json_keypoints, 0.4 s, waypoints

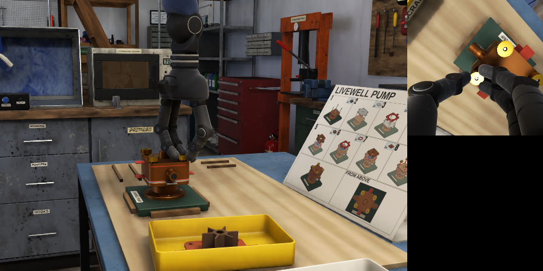R 591 -28 134, 0 0 -100, -45 89 0, 11, tips 0 -18 176, 15 14 177, -15 17 178. Base. Camera 152 -927 331, 47 87 -16, 88 -47 1
{"arm": {"points": [591.0, -28.3, 253.7, 598.2, -42.3, 133.7, 584.1, -14.1, 133.7], "thumb": [0.0, -18.4, 176.4], "index": [15.2, 14.5, 177.2], "middle": [-15.2, 16.7, 177.8]}, "base": [0.0, 0.0, 0.000]}

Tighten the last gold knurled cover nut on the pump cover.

{"arm": {"points": [588.4, -27.1, 253.8, 585.2, -36.5, 133.8, 591.6, -17.5, 133.8], "thumb": [0.0, -12.8, 174.6], "index": [15.2, 11.6, 176.6], "middle": [-15.2, 11.1, 176.1]}}
